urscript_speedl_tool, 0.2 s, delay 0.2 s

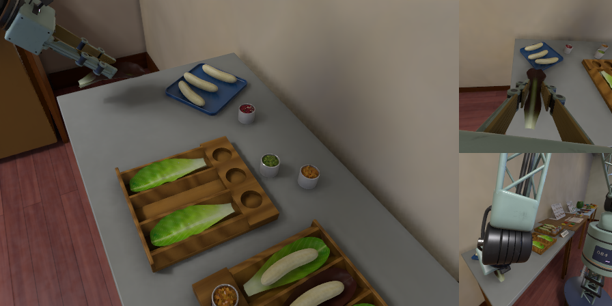R -326 567 864, 70 69 21, 29 1 -96, 36. Base. Camera 689, 3 73 69, 100 -4 0

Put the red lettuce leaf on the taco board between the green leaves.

speedl(in_tool([0.050, 0.099, 0.023, -0.53, 0.00, 0.49]), a=5)
rq_move(203)
set_base([0.000, 0.000, 0.00])
